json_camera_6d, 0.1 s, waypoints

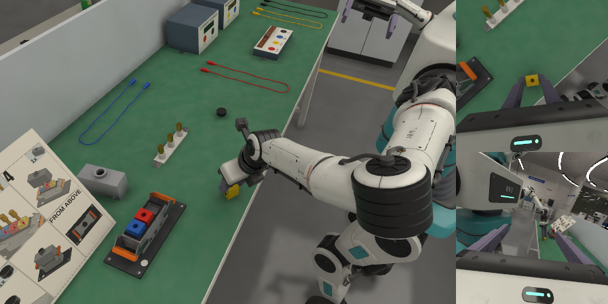R 419 -381 1020, -39 69 -60, -91 -40 14, 128. L 10 88 909, -25 39 88, 84 -35 40, 43. Base. Camera 753, 4 -70 -71
{"right": {"position": [0.419, -0.381, 1.020], "rotation": [0.144, -0.602, -0.786, -0.907, -0.397, 0.138], "gripper": 0.128}, "left": {"position": [0.010, 0.088, 0.909], "rotation": [-0.470, -0.849, 0.242, 0.845, -0.354, 0.401], "gripper": 0.043}, "base": [0.000, 0.000, 0.000]}

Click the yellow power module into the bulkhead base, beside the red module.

{"right": {"position": [0.420, -0.381, 1.020], "rotation": [0.144, -0.602, -0.786, -0.907, -0.397, 0.138], "gripper": 0.128}, "left": {"position": [0.009, 0.087, 0.909], "rotation": [-0.475, -0.846, 0.241, 0.842, -0.357, 0.406], "gripper": 0.022}, "base": [0.000, 0.000, 0.000]}
